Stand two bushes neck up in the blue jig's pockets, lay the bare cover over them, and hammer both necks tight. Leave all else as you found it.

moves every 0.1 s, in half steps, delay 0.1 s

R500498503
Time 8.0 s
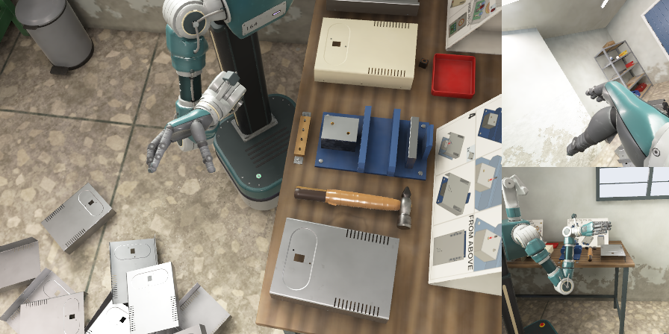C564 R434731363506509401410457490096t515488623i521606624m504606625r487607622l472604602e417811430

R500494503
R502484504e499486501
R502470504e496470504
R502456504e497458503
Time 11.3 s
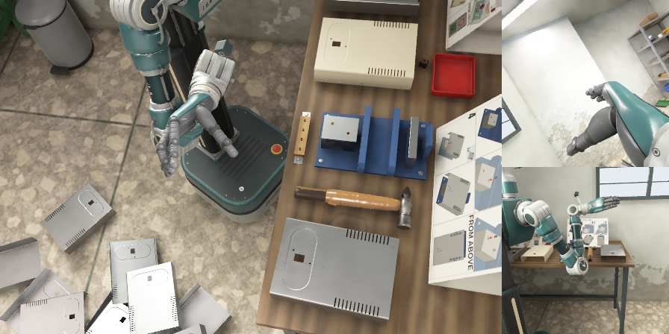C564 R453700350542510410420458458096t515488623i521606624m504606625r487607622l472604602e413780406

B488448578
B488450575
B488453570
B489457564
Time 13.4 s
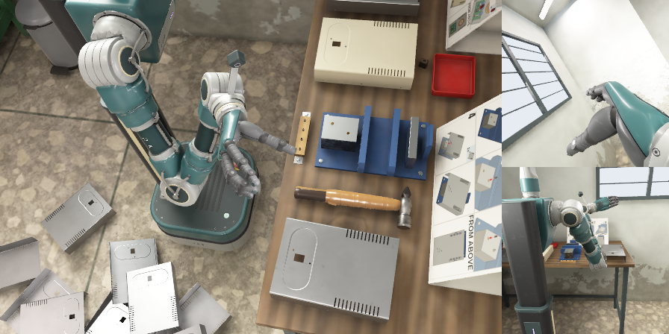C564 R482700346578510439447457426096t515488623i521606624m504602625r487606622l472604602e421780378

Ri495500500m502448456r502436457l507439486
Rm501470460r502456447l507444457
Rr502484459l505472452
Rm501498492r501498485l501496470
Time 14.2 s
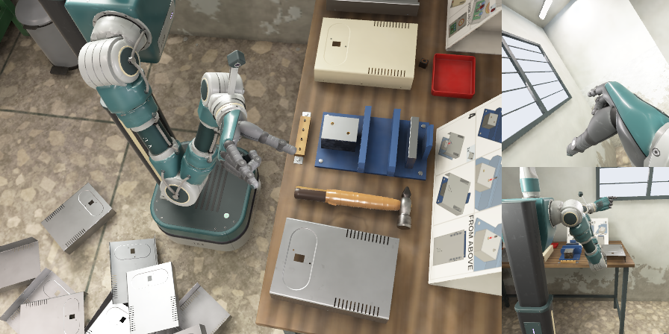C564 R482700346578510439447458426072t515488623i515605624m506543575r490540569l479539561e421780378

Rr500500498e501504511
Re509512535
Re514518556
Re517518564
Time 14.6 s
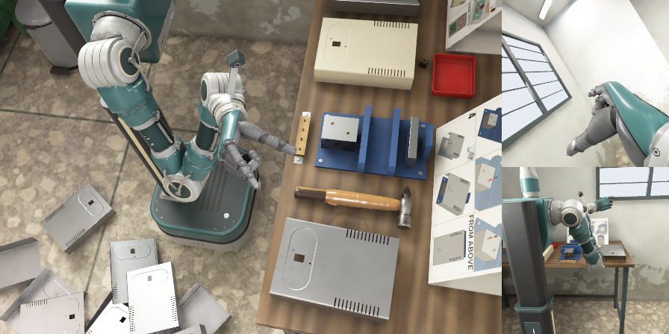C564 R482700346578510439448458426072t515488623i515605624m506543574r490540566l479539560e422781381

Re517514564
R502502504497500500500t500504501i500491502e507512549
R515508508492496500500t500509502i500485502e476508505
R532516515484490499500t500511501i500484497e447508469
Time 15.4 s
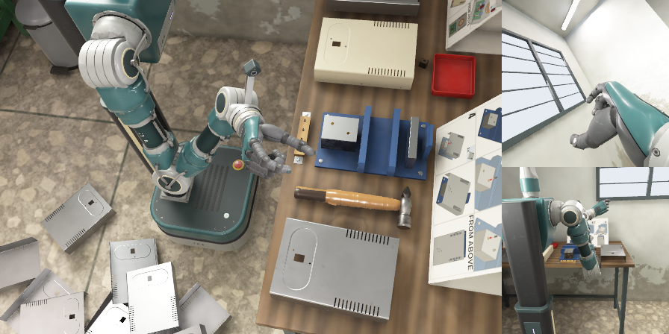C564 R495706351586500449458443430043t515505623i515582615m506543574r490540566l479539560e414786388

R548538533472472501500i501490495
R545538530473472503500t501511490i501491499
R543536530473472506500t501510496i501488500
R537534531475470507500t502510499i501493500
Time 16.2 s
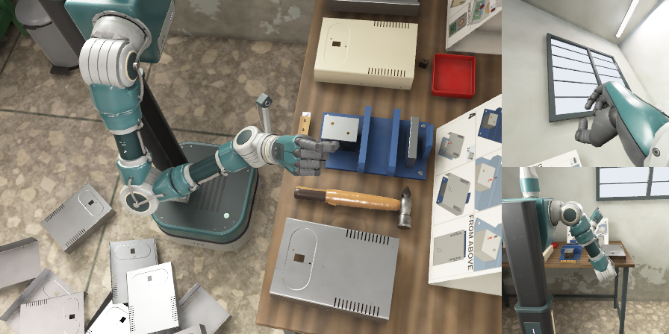C564 R514722365599494490490416446009t517529607i518563608m506543574r490540566l479539560e396781373

R527528527478472512500t500496500i500499500
R525528526478472515500t500502500
R524528524480472517500t501503500
R520526523480472519500t501505500
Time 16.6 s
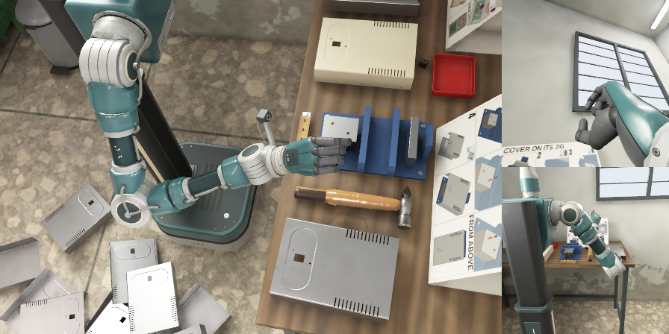C564 R521729371599505512509409460008t517529607i518561608m506543574r490540566l479539560e394775363

R520524526481474521500t501503498i501496498m500500499r500501499l500500499
R518522525481476521500t500499500i499500500m500501500r500501500l500500499
R515524525481476524500t500501500i500501500m500501500l500501500
R511522524482478526500i499502501m500500501l500500501
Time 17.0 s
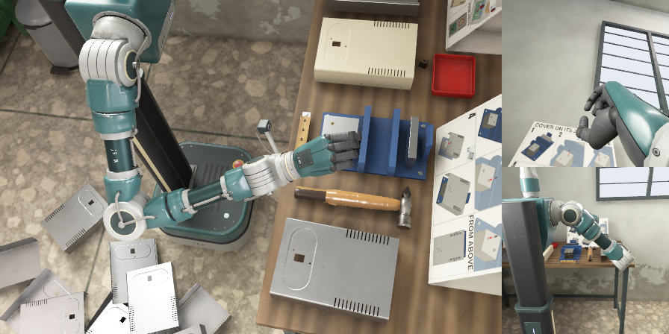C564 R525736376593522529529407477005t518532606i518560607m506544574r490540566l479539559e395765351

R511520524480480528500e514494494
R510520528480482528500e521522519
R504520531482484529500
R501520528482488532500
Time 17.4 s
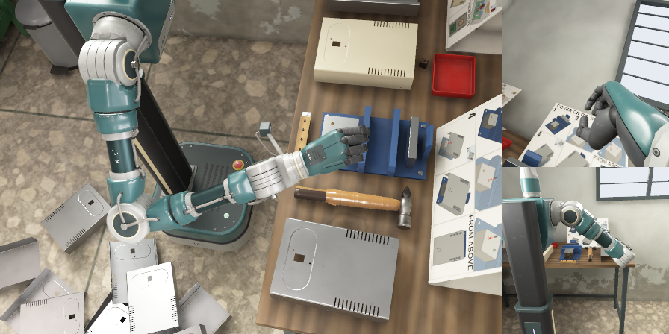C564 R527742381581545537550414496004t518533606i518561608m506544575r490541566l478539560e398763349

R500522527482492532500
R497524527482494535500
R490524529482496535500
R486524530480502534500
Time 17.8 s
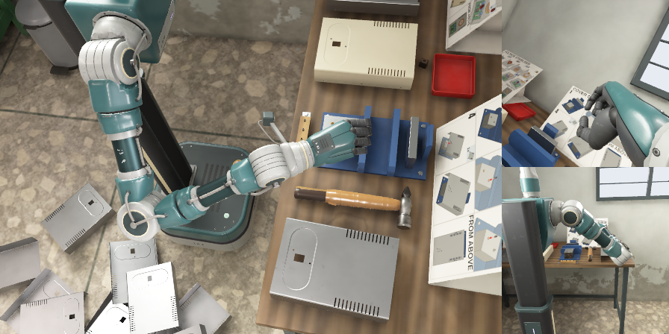C564 R527748386564568534570429510004t518533606i518561608m506544575r490541566l478539560e404763350

R483528531482506532500
R480530531482508532500
R475530531482510532500
R469532531480514531500
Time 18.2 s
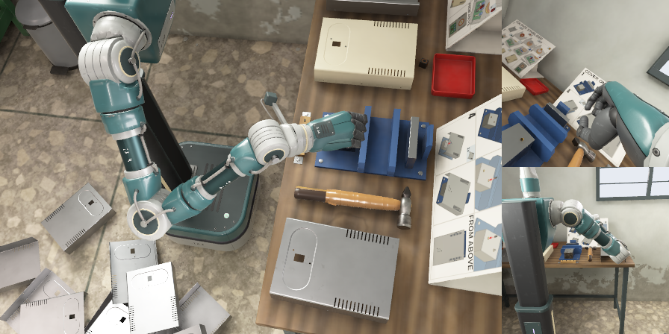C564 R522755392547586521585450515004t518533606i518561608m506544575r490541566l478539560e410763351

R463534532480518528500
R459536533479520527500
R455538532480522525500
R449540532480524522500
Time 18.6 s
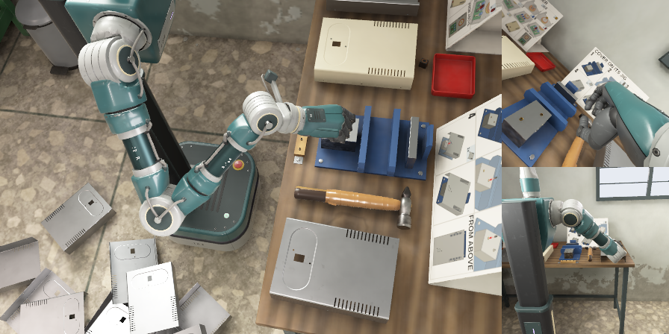C564 R514763398530595503595470508004t518533606i518561608m506544575r490541566l478539560e415764353

R443542530478526521500
R438542530478526518500
R431544529478526515500
R432550525478526512500
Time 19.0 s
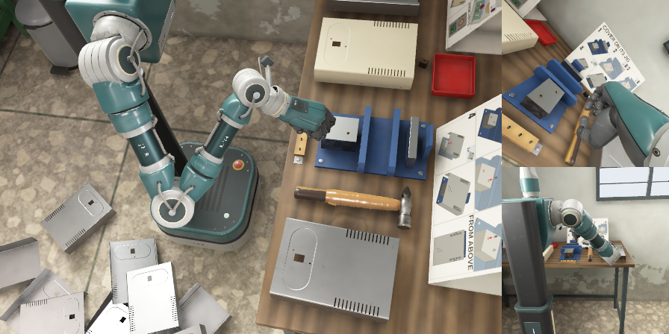C564 R501773403515598484598484492004t518533606i518561608m506544575r490541566l478539560e419769360

R449562518483518509500
R470570513490510505500
R486574506494504503500
R496568502
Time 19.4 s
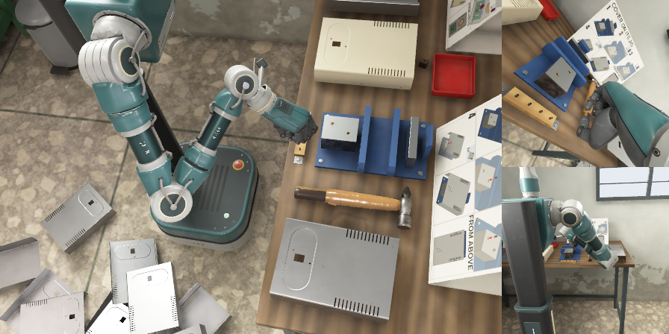C564 R491786406507596473597487482004t518533606i518561608m506544575r490541566l478539560e414774365

R499552501
R499534501
R499516501
hold
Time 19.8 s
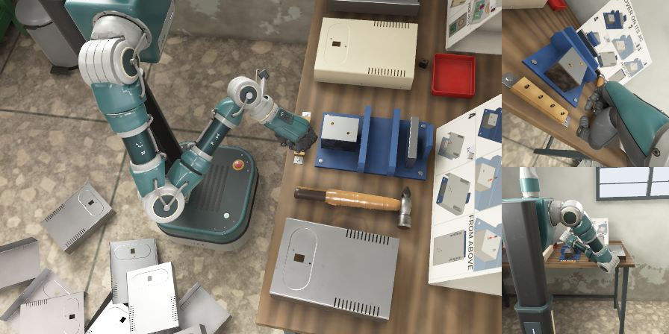C564 R491796405507596472598488482004t518533606i518561608m506544575r490541566l478539560e409776365

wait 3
R499498504
R497498506
hold
hold
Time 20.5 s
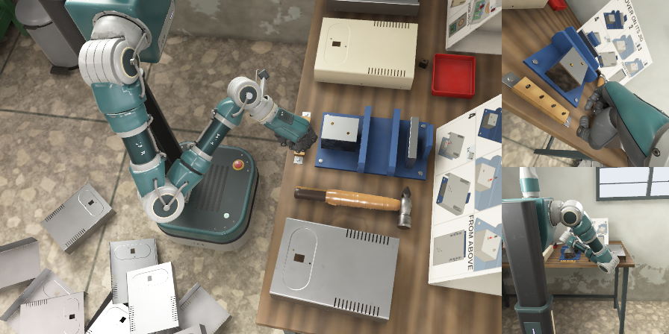C564 R491796406507596472598488482004t518533606i518561608m506544575r490541566l478539560e408776366

R499506504
R500512508
R502520510
R502526513
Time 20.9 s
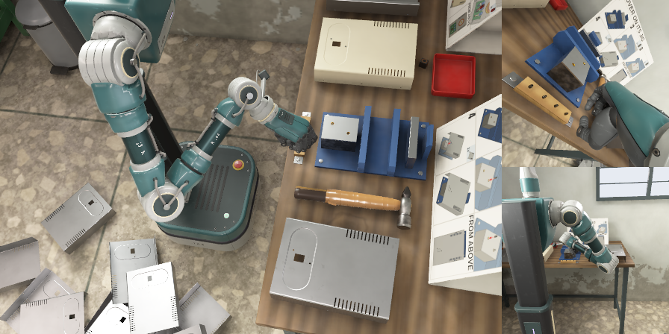C564 R491798407507596472598488482004t518533606i518561608m506544575r490541566l478539560e408776366

R504530514
R504528514e499502504
R503524511e499502501
R502522507e497502503
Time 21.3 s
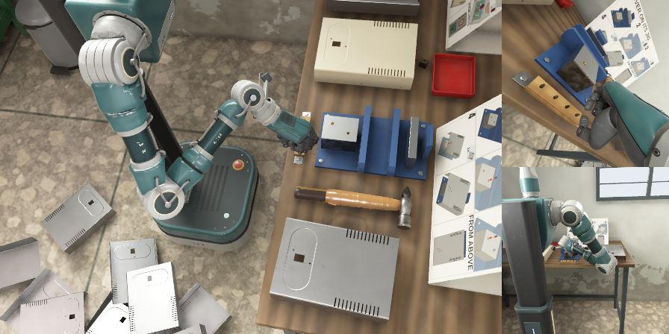C564 R492804409507596472598488482004t518533606i518561608m506544575r490541566l478539560e408778368

R500516506e496502502
R497510503
R497506503
R499504501
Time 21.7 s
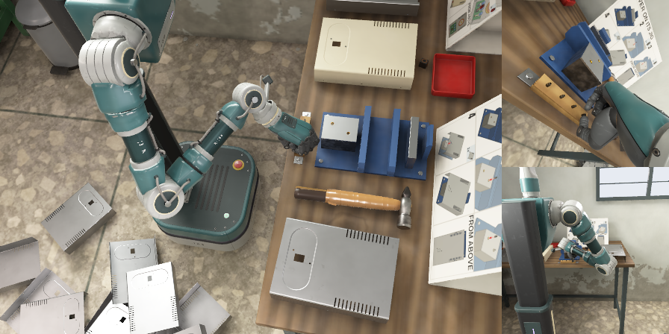C564 R493807410507596472598488482004t518533606i518561608m506544575r490541566l478539560e407778369

hold
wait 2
Rt500505500i501495500
hold
Ri501495500
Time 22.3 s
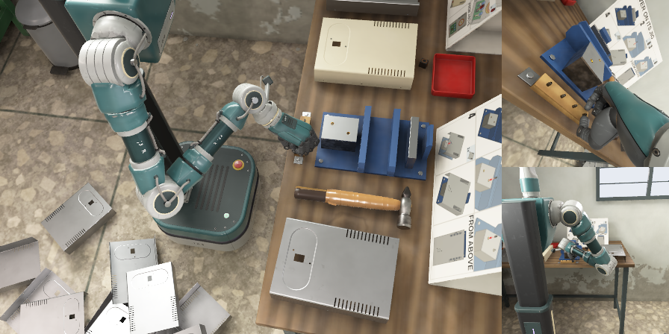C564 R493808410507596472598488482003t518534606i518560608m506544575r490541566l478539560e407778369

Ri501495500
Ri500495500
Rt500497500i500499500
Rt500500498i500499498m500500498r500500499l501500499
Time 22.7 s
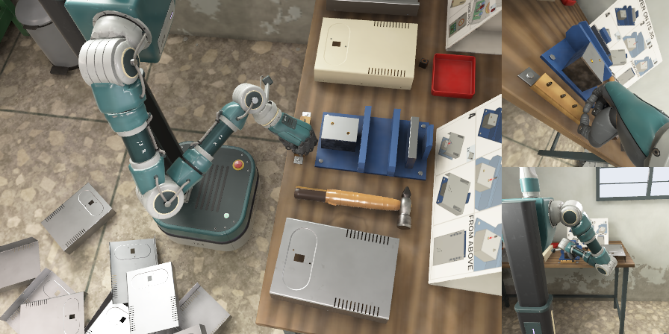C564 R493808410507596472598488482000t518538607i519554608m506543575r490541566l478539560e407778369

Rt500501498i500498498m500500497r500500497l501500497
Rt500505498i500495498
Rt500502500i500497500m500500497r500500497
Rm500500497r500500497l500500497
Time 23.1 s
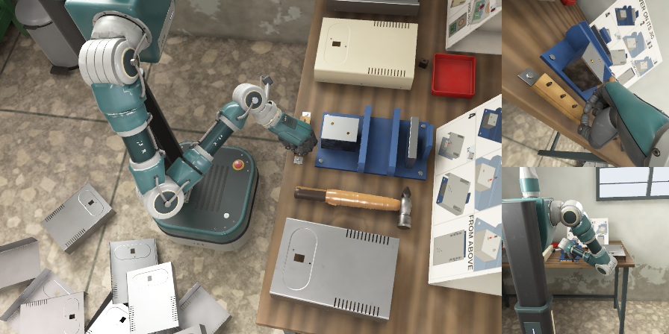C564 R493808410507596472598488482000t518537605i519553607m506544572r490541564l479539558e407778369

Ri500497498m500500497
Rm500500497r500500497l500501498
Rr500501498l500501499
hold
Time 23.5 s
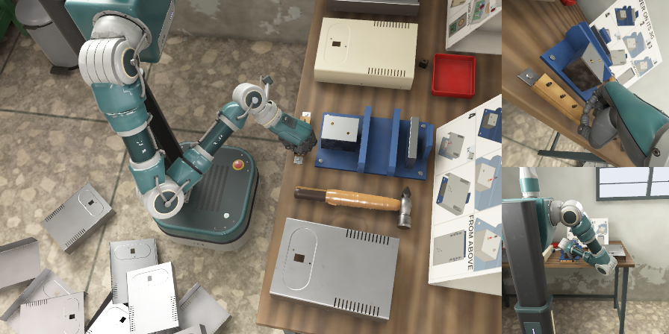C564 R493808410507596472598488482000t518537606i519553608m506544569r490540561l479539555e407778369

hold
hold
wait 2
Rt500505498i501496498m500500499l500501499
Ri501495497m500500497r499501498l500501498
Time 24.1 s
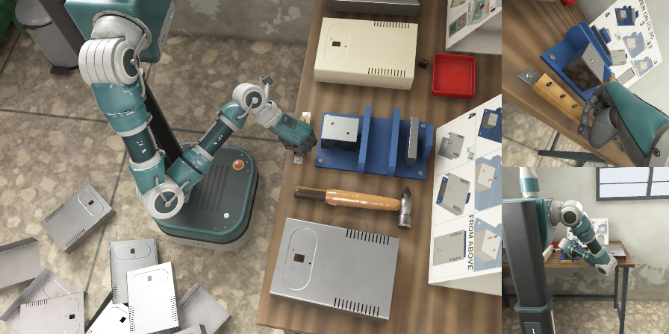C564 R493808410507596472598488482000t518537606i519553608m507544568r490541560l479540554e407778369

Rt500506497i501494497
Ri501493496m500500497r500501497l500501498
Ri501494496m500501498r500501498
hold
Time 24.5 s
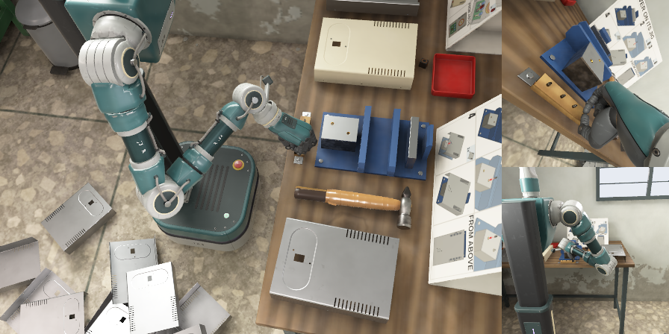C564 R493808410507596472598488482000t518537606i519553608m507544565r490542558l478541552e407778369

Rm500501499
Rl500500499
Rt501504498i501495497
Rt500502499i500498499l501500500
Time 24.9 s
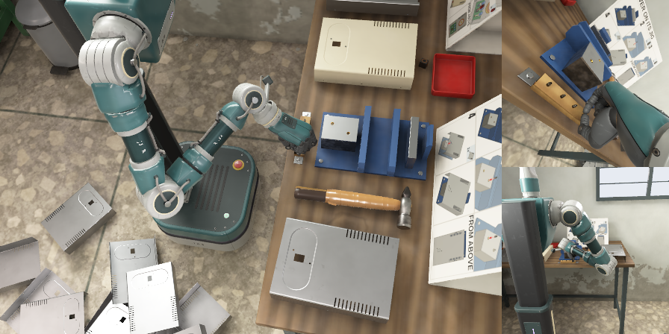C564 R493808410507596472598488482000t518537606i519553608m507545563r490543556l478542551e407778369

Rt500499500i500501500l500500501
Rt500498500i500502500
Rt500497500i500503500
Rt500497500i499504500m500500501r500500501
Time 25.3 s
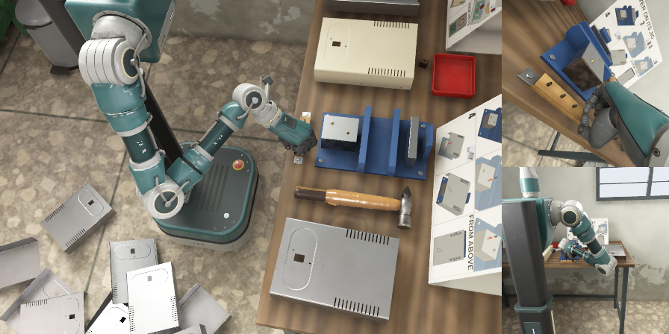C564 R493808410507596472598488482000t518536606i519554608m507545563r490543556l478542552e407778369

Rt500496500i499506500m500499505r500500503l500500502
Rt500498501i499505500m500498507r500500504l501498505
Rm500498508r500499504l501499503
Rm500500506r500500504l501497504
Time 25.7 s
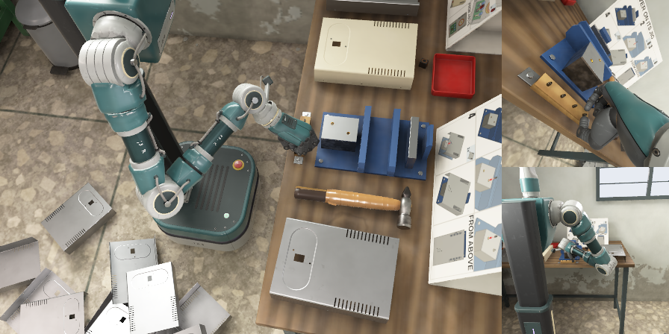C564 R493808410507596472598488482004t517533606i518560608m507543568r490543560l478541555e407778369

Rr500500502l501499503
R499500501r500498504l501499503
Rm500500502
Rr500498503l500500502
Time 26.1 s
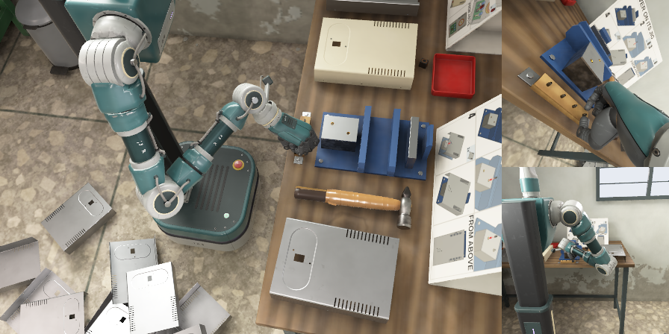C564 R493808410507596472598488482005t517533607i518561608m507544573r490541564l479539558e407778369

Rl500500501
hold
hold
R497500500t500500499
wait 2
